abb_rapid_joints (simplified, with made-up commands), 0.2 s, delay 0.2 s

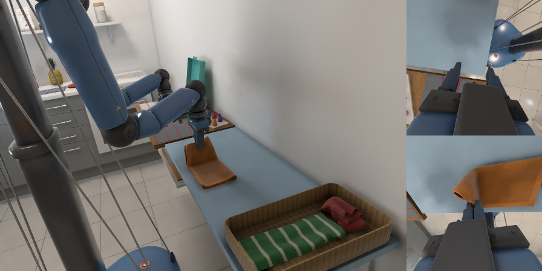R joints -30 4 97 8 -97 29, 408 11 95, -1 15 -99, 5 -99 -15, 7. L joints 27 -5 107 24 -111 -110, 368 266 111, 0 -42 -91, -100 0 0, 60. Torso joints 807. Base. Camera 145 -899 540, 27 88 -40, 93 -34 -11
T_ROB_R: MoveAbsJ [-30.4,4.1,96.7,7.7,-96.7,28.8], v10, fine, tool0;
T_ROB_R: g_MoveTo 6.9;
T_ROB_L: MoveAbsJ [26.7,-5.2,106.6,24.0,-111.3,-110.1], v10, fine, tool0;
T_ROB_L: g_MoveTo 60.2;
Set_torso [807.1];
Set_base [0.0,0.0,0.0];

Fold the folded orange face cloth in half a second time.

T_ROB_R: MoveAbsJ [-15.0,-1.4,104.9,17.2,-99.2,15.7], v400, fine, tool0;
T_ROB_R: g_MoveTo 6.8;
T_ROB_L: MoveAbsJ [26.8,-5.2,106.5,23.9,-111.3,-110.2], v10, fine, tool0;
Set_base [-0.1,0.2,0.0];
